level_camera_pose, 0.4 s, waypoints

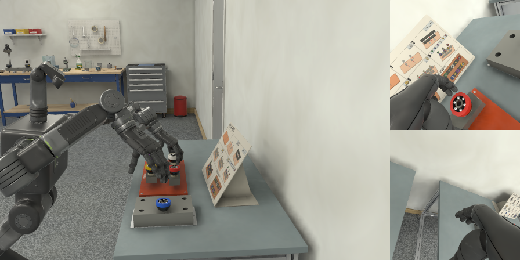R -135 386 952, 0 100 0, 92 0 -40, 96, tips 15 -12 123, 21 106 124, 4 106 125, -13 107 122, -28 104 102. L -123 555 1525, 0 100 0, -97 0 26, 74, tips 15 -2 124, 24 -91 125, 6 -91 126, -10 -41 66, -21 -39 60. Base. Camera 706, 0 26 97, 100 1 0
R466596488500600500592500460096t500500500i500500500m500500500r500500500l500500500 L469639631500600500403500526074t500500500i500500500m500500500r500500500l500500500 B500500500

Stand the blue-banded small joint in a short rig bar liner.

L469641593501600500403500526074t500501500
